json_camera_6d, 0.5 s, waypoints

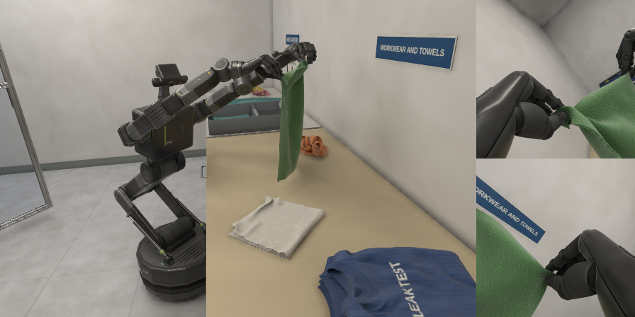R 155 -315 1203, 81 58 -4, 49 -72 -48, 0, tips 16 40 124, 22 53 126, 3 49 125, -13 47 122, -28 49 109. L 284 -410 1348, 13 83 -53, -2 54 84, 0, tips 19 -43 123, 23 -58 128, 2 -48 126, -12 -47 122, -28 -49 109. Base. Camera 1458, -6 -93 -37
{"right": {"position": [0.155, -0.315, 1.203], "rotation": [0.309, -0.375, 0.874, 0.493, -0.723, -0.485], "gripper": 0.000, "thumb": [0.016, 0.040, 0.124], "index": [0.022, 0.053, 0.126], "middle": [0.003, 0.049, 0.125], "ring": [-0.013, 0.047, 0.122], "little": [-0.028, 0.049, 0.109]}, "left": {"position": [0.284, -0.410, 1.348], "rotation": [-0.991, 0.105, -0.087, -0.016, 0.541, 0.841], "gripper": 0.000, "thumb": [0.019, -0.043, 0.123], "index": [0.023, -0.058, 0.128], "middle": [0.002, -0.048, 0.126], "ring": [-0.012, -0.047, 0.122], "little": [-0.028, -0.049, 0.109]}, "base": [0.000, 0.000, 0.000]}

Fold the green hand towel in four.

{"right": {"position": [0.155, -0.316, 1.203], "rotation": [0.309, -0.375, 0.874, 0.492, -0.723, -0.485], "gripper": 0.000, "thumb": [0.020, 0.073, 0.107], "index": [0.018, 0.029, 0.116], "middle": [0.005, 0.040, 0.120], "ring": [-0.013, 0.047, 0.122], "little": [-0.028, 0.049, 0.109]}, "left": {"position": [0.284, -0.412, 1.349], "rotation": [-0.991, 0.105, -0.087, -0.016, 0.543, 0.839], "gripper": 0.000, "thumb": [0.020, -0.073, 0.107], "index": [0.019, -0.030, 0.115], "middle": [0.004, -0.039, 0.121], "ring": [-0.012, -0.047, 0.122], "little": [-0.028, -0.049, 0.109]}, "base": [0.000, 0.000, 0.000]}
